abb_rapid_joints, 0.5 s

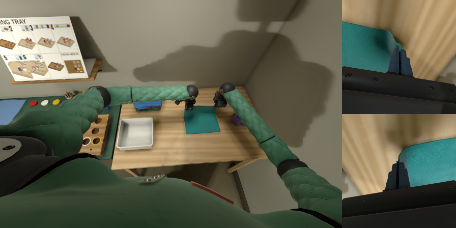R joints 30 28 -43 92 36 -88 -71, 788 -176 885, 15 4 -99, -93 -32 -16, 3. L joints 51 28 -82 96 45 -82 -2, 718 34 884, 15 5 -99, 93 32 16, 3. Torso joints 932. Base. Camera 135 15 1677, 53 13 -84, 23 -97 0
T_ROB_R: MoveAbsJ [29.9,27.9,-42.7,91.5,36.1,-87.5,-71.3], vmax, fine, tool0;
T_ROB_R: g_MoveTo 2.6;
T_ROB_L: MoveAbsJ [51.2,28.4,-81.5,96.1,45.4,-82.3,-2.2], vmax, fine, tool0;
T_ROB_L: g_MoveTo 3.1;
Set_torso [931.6];
Set_base [0.0,0.0,0.0];

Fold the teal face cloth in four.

T_ROB_R: MoveAbsJ [20.8,34.0,-40.2,103.4,33.1,-83.0,-67.8], vmax, fine, tool0;
T_ROB_R: g_MoveTo 0.0;
T_ROB_L: MoveAbsJ [48.9,28.5,-85.4,104.5,35.7,-85.5,6.3], vmax, fine, tool0;
T_ROB_L: g_MoveTo 0.0;
Set_torso [933.4];
Set_base [0.1,-0.1,0.0];
